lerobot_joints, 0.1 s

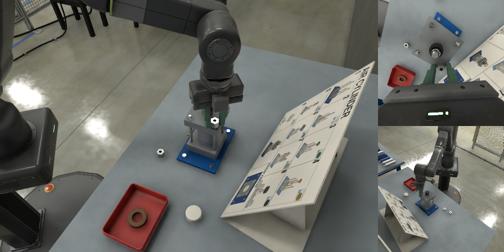R joints 12 48 61 0 71 -101, 644 -189 160, 0 0 -100, 100 -2 0, 26. Torso joints 442. Base. Camera 501 -616 660, 12 64 -76, 97 -23 -4
{"j1.pos": 11.8, "j2.pos": 47.7, "j3.pos": 61.2, "j4.pos": 0.0, "j5.pos": 71.1, "j6.pos": -100.9, "grip.pos": 24, "t1.pos": 442.4, "forward.pos": 0.0, "left.pos": 0.0, "turn_left.pos": 0.0}

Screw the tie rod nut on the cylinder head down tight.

{"j1.pos": 11.8, "j2.pos": 47.8, "j3.pos": 61.2, "j4.pos": -0.1, "j5.pos": 71.2, "j6.pos": -129.4, "grip.pos": 24, "t1.pos": 442.4, "forward.pos": 0.0, "left.pos": -0.1, "turn_left.pos": 0.0}
